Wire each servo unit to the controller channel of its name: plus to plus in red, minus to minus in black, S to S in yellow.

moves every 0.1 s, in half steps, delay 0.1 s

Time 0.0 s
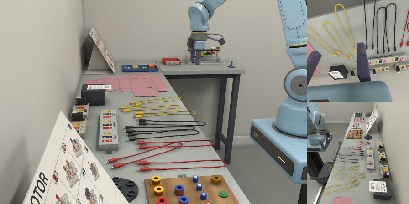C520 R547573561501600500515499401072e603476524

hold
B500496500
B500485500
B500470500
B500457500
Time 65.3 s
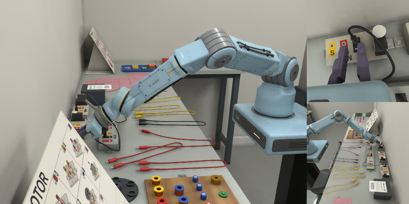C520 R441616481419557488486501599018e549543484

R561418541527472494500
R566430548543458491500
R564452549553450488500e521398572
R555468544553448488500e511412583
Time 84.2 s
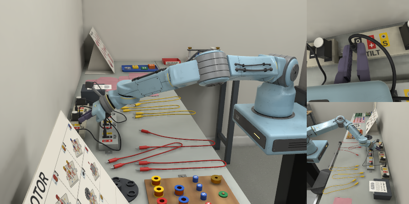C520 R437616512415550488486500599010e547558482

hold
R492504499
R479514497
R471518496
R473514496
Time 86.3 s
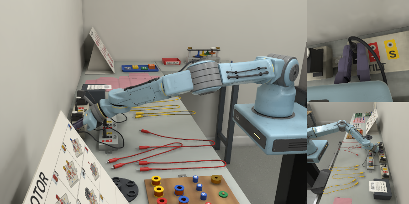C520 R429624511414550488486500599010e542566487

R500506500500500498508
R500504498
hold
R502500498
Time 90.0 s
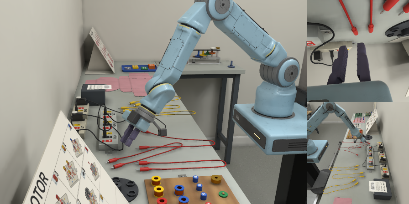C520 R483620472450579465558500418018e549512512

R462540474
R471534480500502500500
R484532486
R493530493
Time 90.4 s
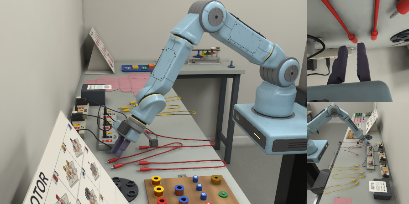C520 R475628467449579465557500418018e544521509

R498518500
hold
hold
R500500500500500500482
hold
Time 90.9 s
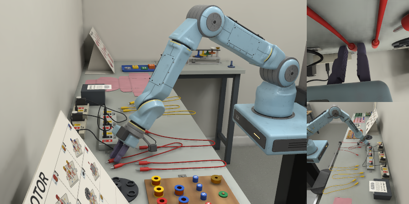C520 R475632466449579465557500418018e543525507

hold
hold
hold
hold
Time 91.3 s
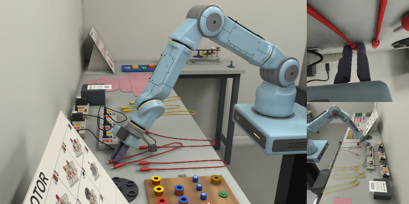C520 R475632466449579465557500418010e543525507

hold
hold
R500486502
R499468504496504501500
R498438510482522499500
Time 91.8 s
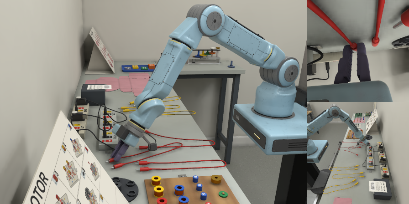C520 R475630466449579465556500417010e543524508

R495412521465542497500
R491402536451560495500
R489412548440572493500
R487428557436578494500
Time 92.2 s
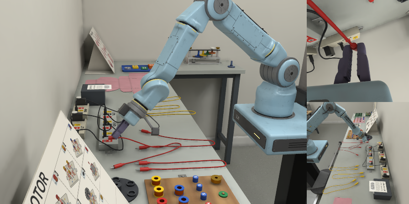C520 R474612472438570464524473407010e548512513

R487436563436578494500
R488450565438576493500
R487456571436580494500
R487464573436578494500e513480518
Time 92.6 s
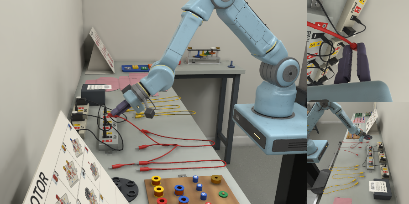C520 R471599486423558475470432432010e553503521

R487470575434576492500
R488478577429568489500
R490484576423562488500
R488488577421558486500
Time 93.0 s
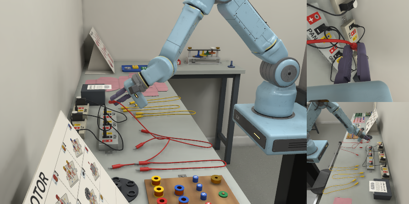C520 R468593503418556491444417499010e555499528

R488494577421556486500
R487500583419558486500
R487508587417558487500
R486518591417556489500
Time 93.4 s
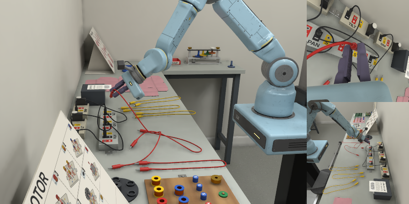C520 R466591517420559492448438559010e553499548

R484530596419554488500
R485552597434546490500
R484572594452534493500
R486580567475516496500
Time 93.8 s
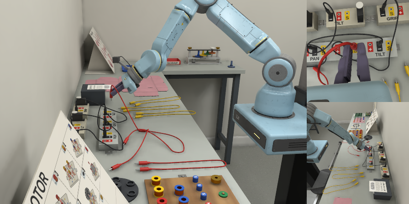C520 R462600540422561489481493598010e550508575

R492572538494504499500
R497554517
R499532506
R500514502500500500500
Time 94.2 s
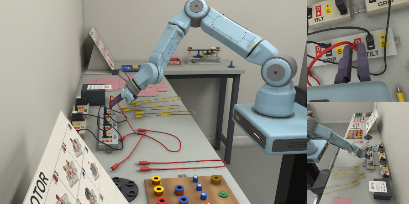C520 R460614548422561488485500599010e546523589

R500504500
hold
hold
R493508497
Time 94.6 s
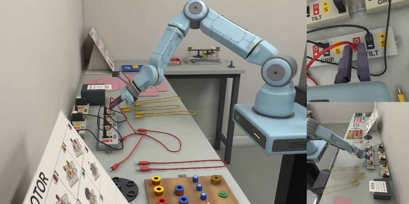C520 R460615548422561488485500599010e545525590

R485514494498500500500
R481516493
R481510495
R483506495
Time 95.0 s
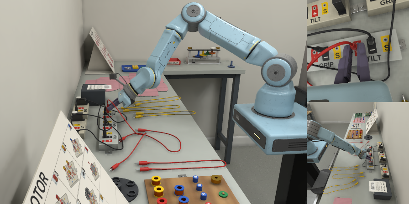C520 R457618547422561488485501599010e543528589

R485504496
R492504499
R498508500
R500516500
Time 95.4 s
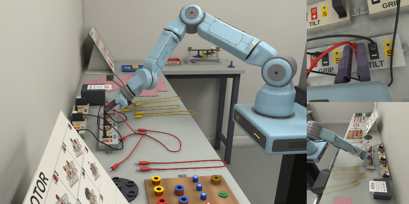C520 R455619546422561488485501599010e541529588

R500524500
R500534500
R500532500
R502530498
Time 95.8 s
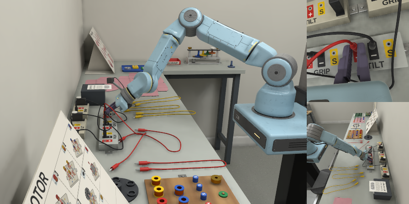C520 R455621547421560488485500599011e540533589

hold
R500512498
R500508498
R500506498
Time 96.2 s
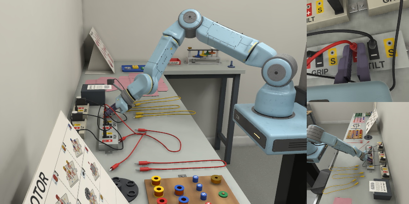C520 R455623547421560488485500599010e540534590

hold
hold
R500506498500500498510
R500506498500500498508
hold
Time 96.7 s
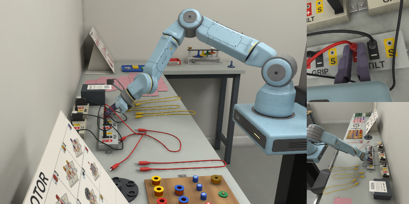C520 R455623547421560488485500599011e540534589

hold
R504498497
R508492499
R516480502
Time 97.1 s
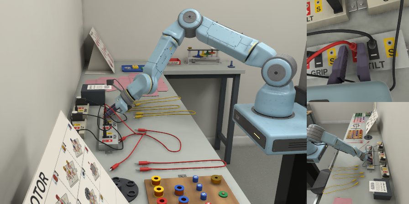C520 R455623547422561488486501599018e540534589

R527464504
R533444501500498500504
R538426494502496498500
R545420479515484494500
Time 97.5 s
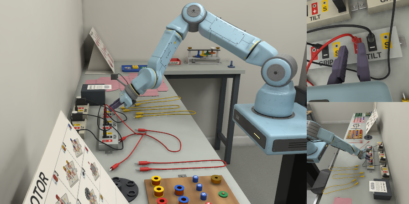C520 R460616547422561488485501599019e544526590

R555430463536460484500
R556446455547446479500
R548466458546450481500
R541482463540456484500
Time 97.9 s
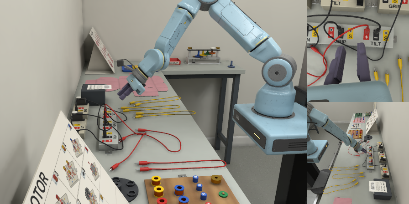C520 R470602542430569484465485592022e554503574

R535488466538456484500
R537492464540454482500
R537496464540454482500
R537502464540452482500e517488410
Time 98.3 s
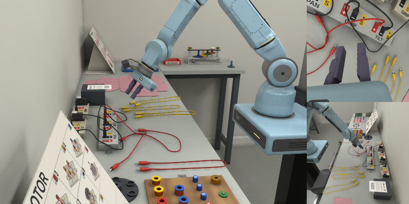C520 R480598533447583486430466562022e560493551

R544508457537438480500
R551516448534424474500
R552526443530416469500
R554536441527412467500
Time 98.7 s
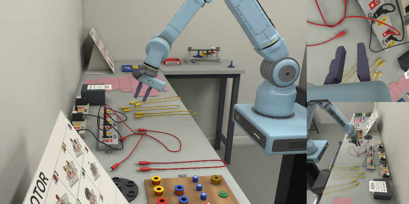C520 R490599524466593490406467513022e562491538

R554552443527410467500
R552566445526414470500
R540576455517440477500
R525580468508468489500
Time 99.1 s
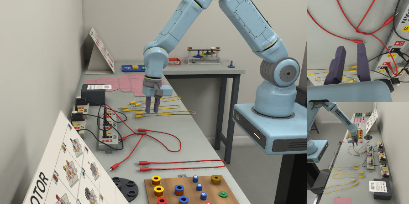C520 R501610512494600496415493447022e556498532

R513562482503488495500
R505538493
R502516500
hold
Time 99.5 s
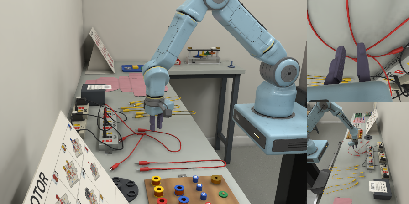C520 R505623507500600500424500435022e550505527

hold
hold
R505524503
R507548505
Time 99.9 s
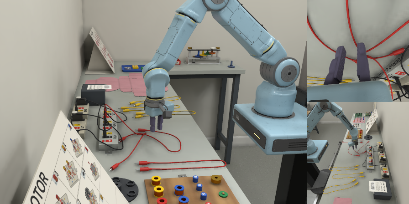C520 R505624507500600500424500435022e549506527

R505550505
R502536502
R502520500
hold
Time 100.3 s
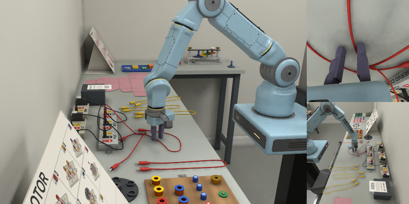C520 R506633508500600500424500435023e545511525

hold
R500502500500500500478
hold
hold
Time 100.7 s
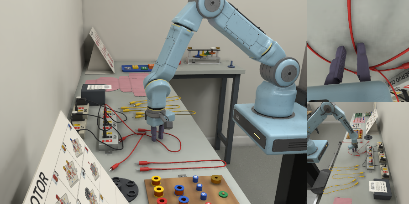C520 R507633508500600500424501435019e545511525

hold
hold
hold
hold
